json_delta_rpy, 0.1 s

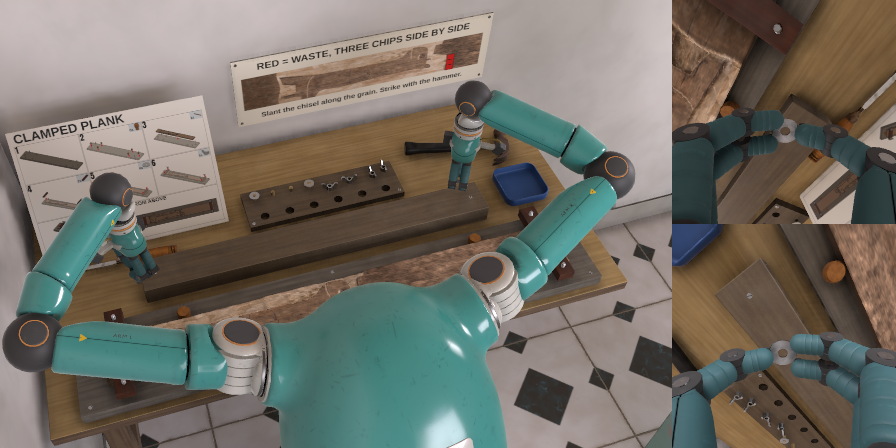R 448 -334 119, 1 0 -100, -86 51 -1, 13, tips 0 -17 130, 12 13 131, -12 13 131. L 412 383 113, 0 1 -100, 87 50 0, 11, tips 0 17 130, 12 -8 131, -12 -12 131. Base. Camera -594 282 1376, 61 -19 -77, -30 -95 0

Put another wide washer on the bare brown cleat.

{"right": {"position": {"x": -11.2, "y": -21.7, "z": -0.1}, "grip": 0.00}, "left": {"position": {"x": -7.9, "y": 9.2, "z": -3.7}, "rotation": {"roll": 0.3, "pitch": 0.5, "yaw": 0.0}, "grip": 0.00}}
